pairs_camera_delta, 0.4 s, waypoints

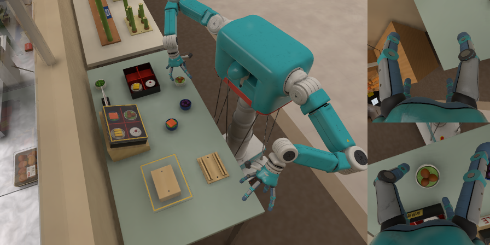R -29 -287 1472, 19 63 75, -64 66 -39, 96, tips 0 -55 123, 94 0 110, 0 54 123, -94 0 111. L 276 276 966, -37 84 41, -57 -55 61, 126, tips 0 73 123, 73 0 123, 0 -73 123, -73 0 123. Base. Camera 1107, -3 -58 -81

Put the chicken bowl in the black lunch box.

R: position x=+2 y=+1 z=+1 rotation rx=+0.5 ry=+0.7 rz=-0.5 grip=+1 thumb thumb_x=+0 thumb_y=+0 thumb_z=+0 index index_x=+2 index_y=+0 index_z=-2 middle middle_x=+0 middle_y=+0 middle_z=+0 ring ring_x=-3 ring_y=+0 ring_z=-2 | L: position x=+0 y=+0 z=+0
